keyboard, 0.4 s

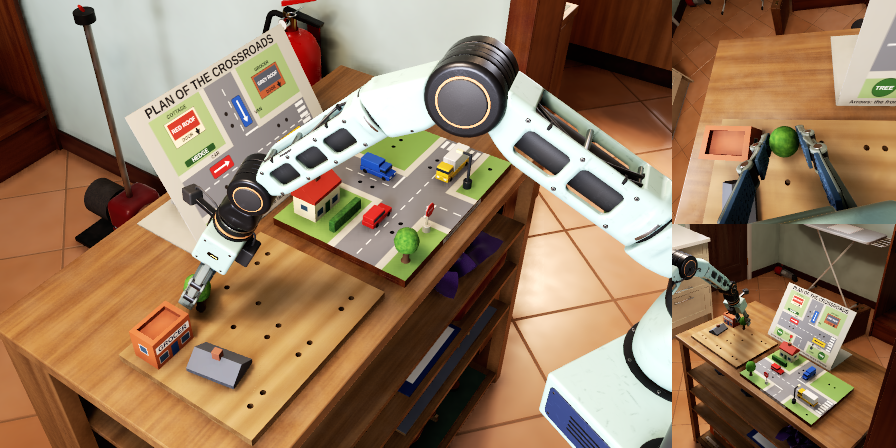R -245 911 885, -44 89 16, 34 0 94, 43. Camera 985, -1 66 75, 100 2 0

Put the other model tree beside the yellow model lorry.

> r11 x10
